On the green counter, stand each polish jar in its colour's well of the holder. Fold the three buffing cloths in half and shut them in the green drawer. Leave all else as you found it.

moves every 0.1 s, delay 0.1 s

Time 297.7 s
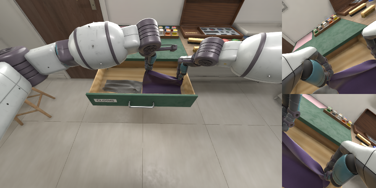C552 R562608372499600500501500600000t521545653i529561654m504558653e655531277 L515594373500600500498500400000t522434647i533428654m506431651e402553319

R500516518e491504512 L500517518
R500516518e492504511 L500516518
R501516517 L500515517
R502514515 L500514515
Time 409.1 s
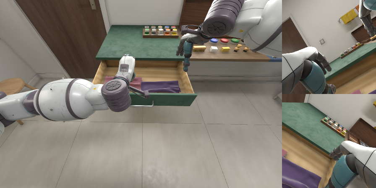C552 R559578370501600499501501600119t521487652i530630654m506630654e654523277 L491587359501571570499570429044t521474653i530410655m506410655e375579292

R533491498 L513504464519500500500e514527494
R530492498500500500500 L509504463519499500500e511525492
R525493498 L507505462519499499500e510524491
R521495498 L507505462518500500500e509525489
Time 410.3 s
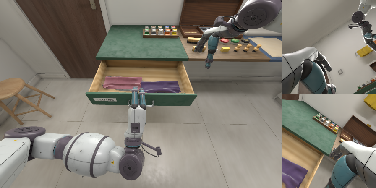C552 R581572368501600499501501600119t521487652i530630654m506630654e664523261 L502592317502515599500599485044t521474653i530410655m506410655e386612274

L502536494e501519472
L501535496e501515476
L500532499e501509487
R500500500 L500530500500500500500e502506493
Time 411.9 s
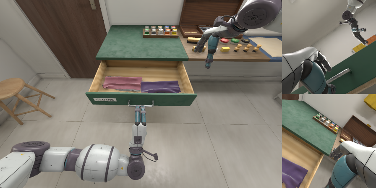C552 R581572368501600499501501600119t521487652i530630654m506630654e664523261 L503625318502514599500599486044t521474653i530410655m506410655e389621263

L500499504
L500500508
L500500513
L501501515
L500500517
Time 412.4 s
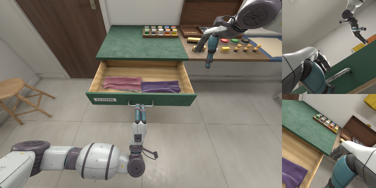C552 R581572368501600499501501600119t521487652i530630654m506630654e664523261 L504625320502514599500599486044t521474653i530410655m506410655e389621263

L500500516499499500500e502497508
L500500514
L501500511
L500500506
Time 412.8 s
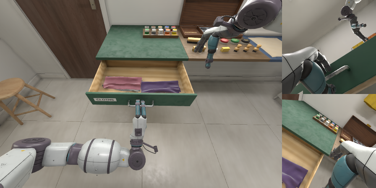C552 R581572368501600499501501600119t521487652i530630654m506630654e664523261 L504625327501514599500599486044t521474653i530410655m506410655e390620266

hold
hold
Lt500495500i500504500m500504500
Lt500494500i500506500m500506500
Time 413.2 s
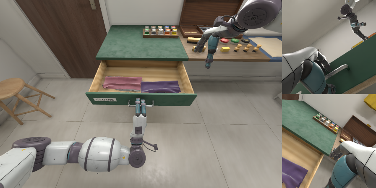C552 R581572368501600499501501600119t521487652i530630654m506630654e664523261 L504625328501514599500599486044t521474653i530410655m506410655e390620267

hold
Lt500495500i500506500m500506500
Lt500496500i500506500m500506500
Lt500496500i500506500m500506500
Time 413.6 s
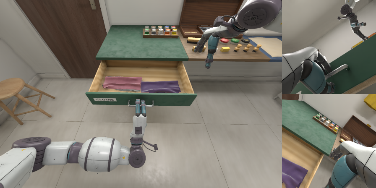C552 R581572368501600499501501600119t521487652i530630654m506630654e664523261 L504625328501514599500599486030t521467653i530417655m506417655e390620266

Lt500496500i500506500m500506500
Lt500496500i500506500m500506500
Lt500496500i500506500m500506500
Lt500495500i500506500m500506500
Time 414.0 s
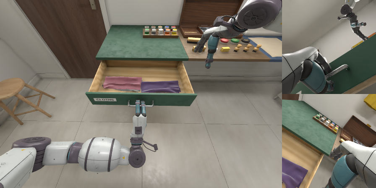C552 R581572368501600499501501600119t521487652i530630654m506630654e664523261 L504625328501514599500599486018t521463653i530425655m506425655e390620266

Lt500495500i500506500m500506500
Lt500495500i500506500m500506500
Lt500495500i500507500m500506500
Lt500495500
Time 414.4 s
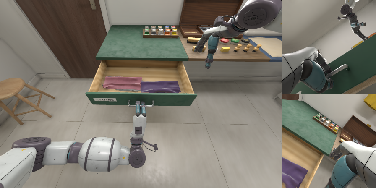C552 R581572368501600499501501600119t521487652i530630654m506630654e664523261 L504625328501514599500599486005t521457653i530432655m506432655e390620266

Lt500495500i500502499
Lt500495500
Lt500494498i499509497m500503498
Lt501484494i499516495m501507497
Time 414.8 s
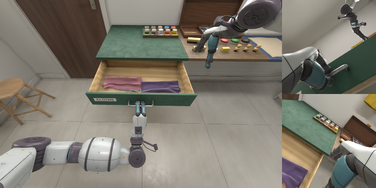C552 R581572368501600499501501600119t521487652i530630654m506630654e664523261 L504625328501515599500599485000t522453654i530433655m506435655e390620266

Lt503475489i499522492m501510495
Lt503473488i499523490
Lt503473488i496523490m500508496
L501500498i493521491m500507496
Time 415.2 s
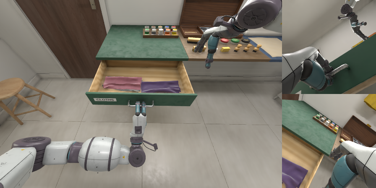C552 R581572368501600498501501600119t521487652i530630654m506630654e664523261 L504625329501515599500599485000t522450652i533436655m506439653e390619266

L500500501i498522490
L500500504
L499500509
L500500515
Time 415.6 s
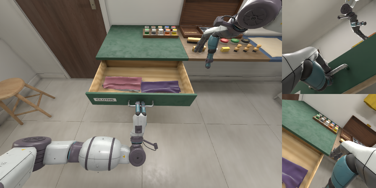C552 R581572368501600499501501600119t521487652i530630654m506630654e664523261 L504625330501514599500599486000t521450652i531437655m506441652e390620267

L501500520
L501500524
L501500529
L501500532t504476490i497518492
